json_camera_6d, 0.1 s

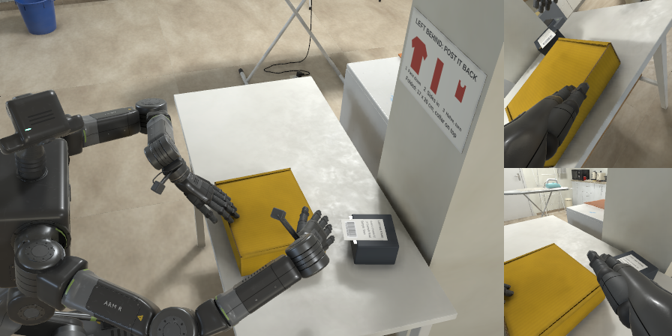R 97 176 1357, -41 32 86, 69 -50 52, 29, tips 55 104 75, 27 143 97, 4 153 102, -17 144 98, -40 123 85. L -152 134 1542, -11 74 67, -98 -19 4, 31, tips 56 -104 75, 27 -143 97, 4 -156 99, -18 -145 98, -40 -123 86. Base. Camera 1187, 0 -75 -66
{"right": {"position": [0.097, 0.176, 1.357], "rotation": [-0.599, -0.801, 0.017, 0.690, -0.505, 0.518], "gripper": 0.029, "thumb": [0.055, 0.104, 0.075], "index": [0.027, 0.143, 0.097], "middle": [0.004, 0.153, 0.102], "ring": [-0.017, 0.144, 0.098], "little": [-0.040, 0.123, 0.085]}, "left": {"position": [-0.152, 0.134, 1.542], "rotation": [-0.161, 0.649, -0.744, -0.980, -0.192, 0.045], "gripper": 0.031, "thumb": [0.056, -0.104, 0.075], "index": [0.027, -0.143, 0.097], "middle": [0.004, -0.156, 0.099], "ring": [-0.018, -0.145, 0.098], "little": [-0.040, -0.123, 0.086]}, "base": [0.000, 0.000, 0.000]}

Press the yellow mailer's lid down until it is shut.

{"right": {"position": [0.096, 0.176, 1.357], "rotation": [-0.599, -0.801, 0.017, 0.690, -0.505, 0.518], "gripper": 0.029, "thumb": [0.056, 0.104, 0.075], "index": [0.026, 0.144, 0.097], "middle": [0.004, 0.153, 0.102], "ring": [-0.017, 0.145, 0.098], "little": [-0.040, 0.123, 0.085]}, "left": {"position": [-0.160, 0.137, 1.543], "rotation": [-0.163, 0.647, -0.745, -0.977, -0.213, 0.029], "gripper": 0.015, "thumb": [0.056, -0.104, 0.075], "index": [0.027, -0.143, 0.097], "middle": [0.005, -0.146, 0.110], "ring": [-0.018, -0.144, 0.098], "little": [-0.040, -0.122, 0.086]}, "base": [0.000, 0.000, 0.000]}
